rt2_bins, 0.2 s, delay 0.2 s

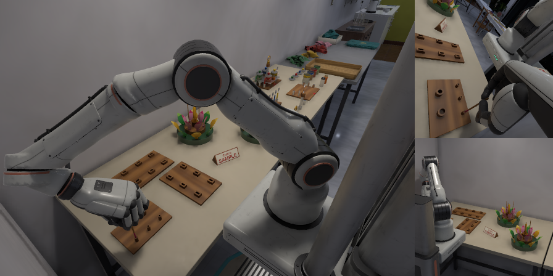R 398 340 122, -7 -6 -100, -63 -77 10, 0, tips 24 54 154, 26 76 157, 9 62 96, -14 58 86, -30 58 77. Base. Camera -41 508 698, 53 -62 -57, -76 -65 -1

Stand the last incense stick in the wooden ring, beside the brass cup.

0 128 128 133 128 128 128 255 128 128 128 128 128 128 128 129 128 128 128 128 128 128 128 128 128 128
